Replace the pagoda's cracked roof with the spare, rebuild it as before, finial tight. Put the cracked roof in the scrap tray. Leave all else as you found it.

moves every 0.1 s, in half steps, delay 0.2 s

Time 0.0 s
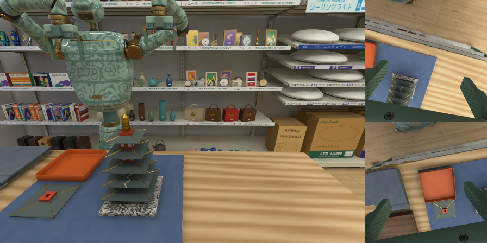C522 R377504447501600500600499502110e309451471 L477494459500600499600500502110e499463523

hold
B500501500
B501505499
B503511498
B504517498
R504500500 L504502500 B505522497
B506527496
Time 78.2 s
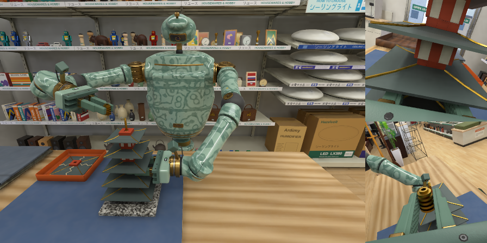C522 R448535368593522472471500404021e376530454 L458579364400500503503502600045e550545414

R547504487498502488500
R524504495
R509502499
hold
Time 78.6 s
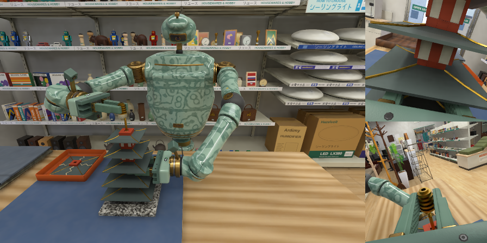C522 R460534364596505471471500404021e384539448 L458579364400500503503502600045e549545414

hold
R501502503
R501504503
R501508503
R501508503501500503500
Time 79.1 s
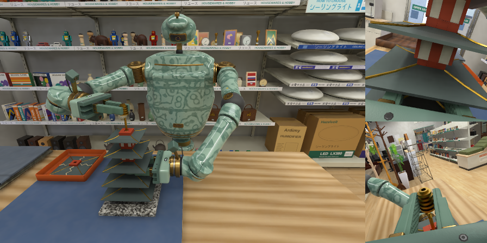C522 R460534363596505471471500404021e384540447 L458579364400500503503502600045e549545414

R501510503
R501510503
R501512503
R501510503
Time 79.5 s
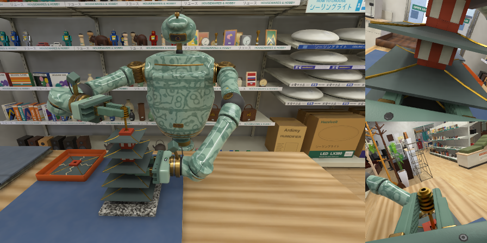C522 R460537364595506471471501404021e384540447 L458579364400500503503502600045e549545414

R499510502
R499510502
R502510501
R502510501
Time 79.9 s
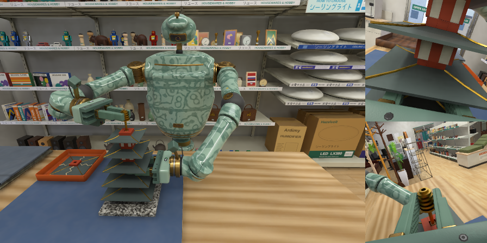C522 R460539364595506471471501404021e384542448 L458579364400500503503502600045e549545414

R501510503
R501510503
R499510502
R500510500
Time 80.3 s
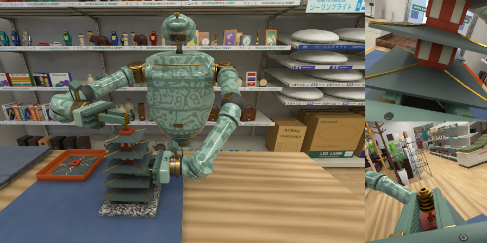C522 R460542364595506471471501404021e385543448 L458579364400500503503502600045e549545414

R502510501
R501510503
R501510503
R499510502
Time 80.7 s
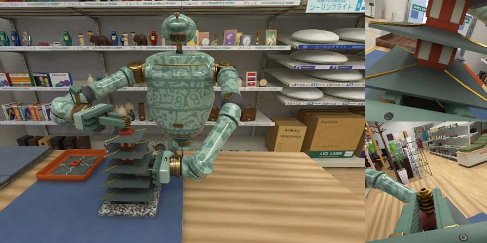C522 R460544364595506471471501404021e385544448 L458579364400500503503502600045e549545414

R500510500
R502508501
R501506503
R499506502
